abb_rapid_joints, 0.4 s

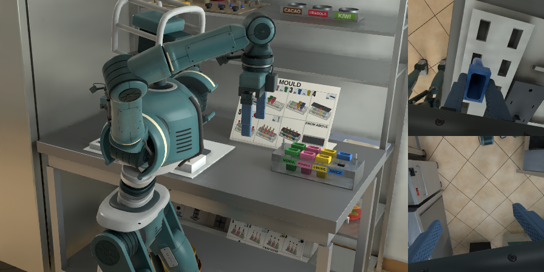R joints -16 141 43 82 -41 108 -153, 387 -294 492, 0 0 -100, 0 100 0, 110. L joints 86 110 99 85 88 85 -25, -370 455 129, 0 0 -100, 17 99 0, 29. Torso joints 420. Base. Camera 680 -1477 930, -30 88 -36, 94 33 2
T_ROB_R: MoveAbsJ [-15.7,141.3,42.7,82.1,-41.1,108.1,-152.6], vmax, fine, tool0;
T_ROB_R: g_MoveTo 110.0;
T_ROB_L: MoveAbsJ [86.0,110.2,98.6,85.2,88.4,85.1,-24.9], vmax, fine, tool0;
T_ROB_L: g_MoveTo 29.1;
Set_torso [420.3];
Set_base [0.0,0.0,0.0];

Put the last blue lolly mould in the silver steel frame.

T_ROB_R: MoveAbsJ [-15.7,141.4,42.7,82.0,-41.1,108.1,-152.6], vmax, fine, tool0;
T_ROB_L: MoveAbsJ [77.5,99.9,94.3,97.9,86.9,97.7,-27.6], vmax, fine, tool0;
T_ROB_L: g_MoveTo 23.1;
Set_base [-0.1,-0.1,0.0];
